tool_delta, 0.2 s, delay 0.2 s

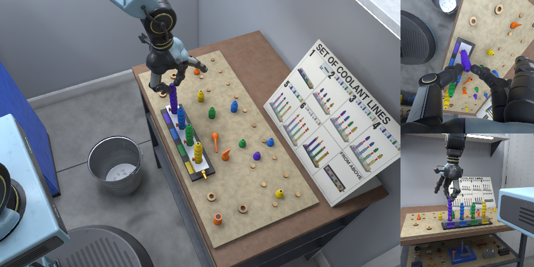R -87 769 700, 7 99 9, 73 -11 68, 15, tips 0 -20 175, 30 109 169, 0 17 178, -30 109 168. Base. Camera 957, 0 83 56, 100 0 0

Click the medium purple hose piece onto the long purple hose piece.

R490517473500500496516t500490500i500508494m500509500r500508495 B500500500
